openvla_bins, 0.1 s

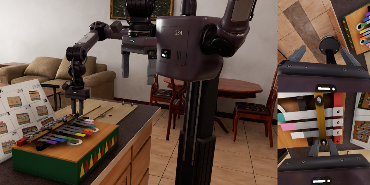R -301 97 1250, -5 97 24, -95 -12 30, 28. L -5 -47 770, -5 97 24, -63 -21 75, 110. Base. Camera 548, 5 -97 -24

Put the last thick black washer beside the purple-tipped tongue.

129 120 127 128 128 128 65 128 128 128 128 128 128 255 128 128 128
